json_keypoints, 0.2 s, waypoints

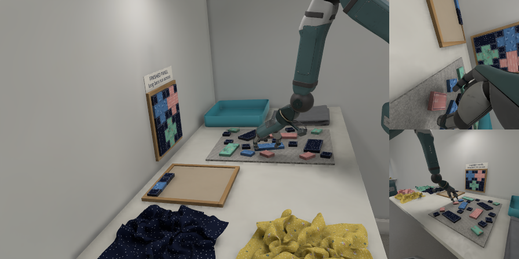R 424 -333 48, -7 -49 -87, 99 -14 0, 37, tips 15 11 124, 15 83 126, 7 43 74. Base. Camera 685 837 518, 0 -95 -30, -99 3 -10
{"arm": {"points": [431.7, -274.5, 152.2, 395.4, -329.3, 47.9, 452.0, -337.1, 47.9], "thumb": [14.6, 10.9, 124.2], "index": [14.8, 83.0, 125.5], "middle": [6.6, 43.1, 74.0]}, "base": [0.0, 0.0, 0.000]}

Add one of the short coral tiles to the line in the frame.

{"arm": {"points": [431.6, -275.5, 146.9, 395.1, -329.4, 42.1, 451.7, -337.5, 42.1], "thumb": [14.7, 10.7, 124.2], "index": [14.8, 83.2, 125.5], "middle": [6.6, 43.1, 73.5]}}
